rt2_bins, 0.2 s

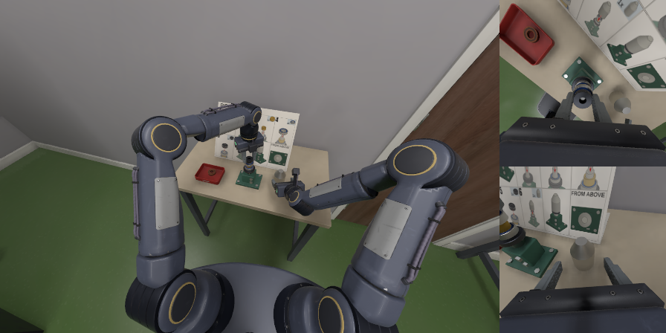R 531 -87 67, 80 20 -56, 24 -97 0, 80. L 567 75 159, 0 0 -100, 51 -86 0, 34. Base. Head 7 48. Camera 51 9 692, 66 8 -75, 12 -99 0

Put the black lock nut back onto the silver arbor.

0 128 128 128 128 128 128 70 128 128 128 128 128 119 152 128 128 128 128 128
